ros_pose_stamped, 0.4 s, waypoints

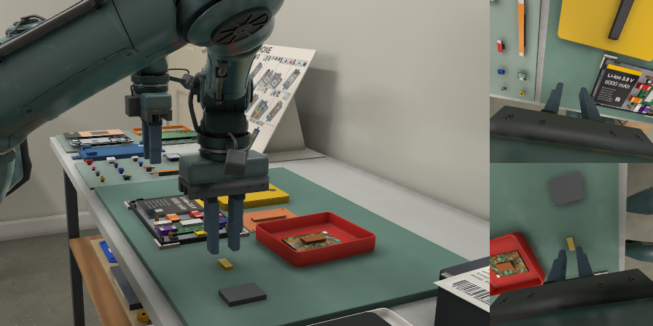R 397 -113 43, 0 0 -100, -100 0 0, 19. L 399 241 84, 0 0 -100, 0 -100 0, 32. Base. Camera 118 -780 341, 41 88 -25, 91 -42 2
right_pose: {position: {x: 0.3974, y: -0.1131, z: 0.0425}, orientation: {x: 0.706, y: -0.708, z: 0.000, w: 0.002}}
right_gripper: {position: 0.0194}
left_pose: {position: {x: 0.3991, y: 0.2406, z: 0.0841}, orientation: {x: 1.000, y: 0.001, z: -0.001, w: 0.001}}
left_gripper: {position: 0.0320}
base: {forward: 0.0000, left: 0.0000, turn_left: 0.000}

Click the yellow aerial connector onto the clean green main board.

right_pose: {position: {x: 0.3950, y: -0.1131, z: 0.0261}, orientation: {x: 0.709, y: -0.705, z: 0.002, w: 0.003}}
left_pose: {position: {x: 0.3990, y: 0.2406, z: 0.0840}, orientation: {x: 1.000, y: 0.001, z: -0.001, w: 0.002}}
base: {forward: 0.0002, left: 0.0000, turn_left: 0.000}
